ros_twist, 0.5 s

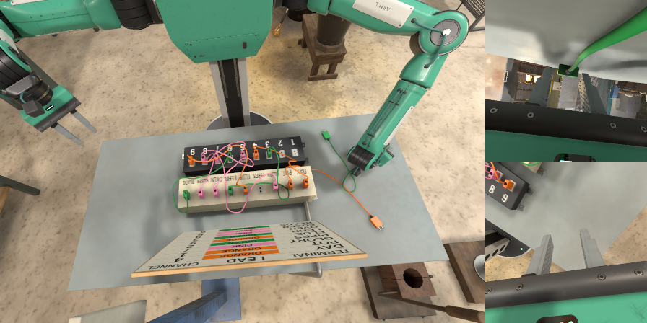R 435 -403 325, 18 19 -97, 69 -72 -1, 38. L 428 579 20, -41 76 -50, -88 -48 -1, 38. Camera 818 36 818, -44 -2 -90, 9 99 -7

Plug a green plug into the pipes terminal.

right_twist: {linear: {x: -0.001, y: -0.001, z: 0.000}, angular: {x: 0.00, y: 0.00, z: 0.00}}
right_gripper: {position: 0.038}
left_twist: {linear: {x: -0.003, y: 0.005, z: -0.011}, angular: {x: 0.00, y: 0.00, z: 0.00}}
left_gripper: {position: 0.038}
